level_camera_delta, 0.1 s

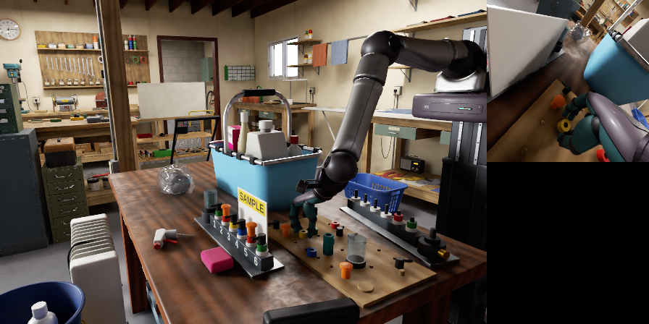R 162 406 870, 0 100 0, -52 0 85, 31, tips 15 24 124, 24 70 125, 7 70 126, -10 40 66, -22 39 60. Base. Camera 435, -1 22 97, 100 3 0

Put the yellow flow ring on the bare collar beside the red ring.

R500501500500500500490t500505500i500495500m500494500r500500500l501500500 B500500500
